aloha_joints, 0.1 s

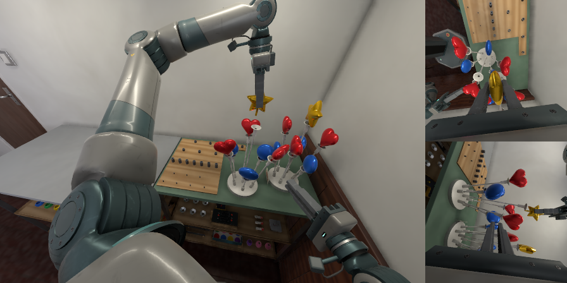R joints 10 2 -24 138 -141 66 -105, 499 86 240, 52 84 -12, 6 10 99, 9. L joints 126 51 -102 93 115 -94 -10, 603 317 434, 10 -15 -98, 80 60 0, 36. Torso joints 702. Base. Head 46 38. Camera 114 64 650, 54 57 -62, 72 -69 0
[2.191, 0.886, -1.782, 1.625, 2.010, -1.643, -0.174, 0.28, 0.181, 0.040, -0.416, 2.405, -2.454, 1.154, -1.841, 0.07, 0.702, 0.000, 0.000, 0.000, 0.806, 0.663]

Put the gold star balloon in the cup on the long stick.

[2.221, 0.897, -1.760, 1.768, 2.053, -1.631, -0.046, 0.27, 0.182, 0.039, -0.416, 2.405, -2.455, 1.155, -1.840, 0.08, 0.702, 0.000, 0.000, 0.000, 0.803, 0.663]
